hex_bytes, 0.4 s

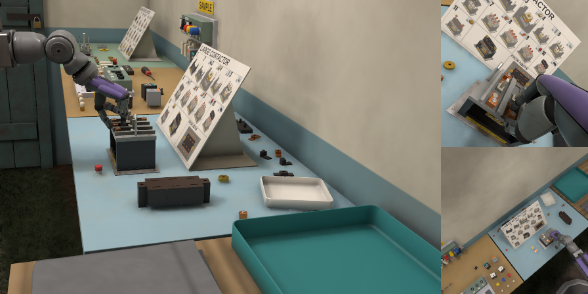R -249 374 1192, 5 100 1, 95 -5 30, 0, tips 15 35 122, 15 68 123, 7 32 71, -8 29 65, -17 31 57. Base. Camera 479, 2 34 94, 100 -5 0

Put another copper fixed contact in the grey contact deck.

800800800800800800F697FE7D78008037D77F880180386A7F78148867F4812883800800800
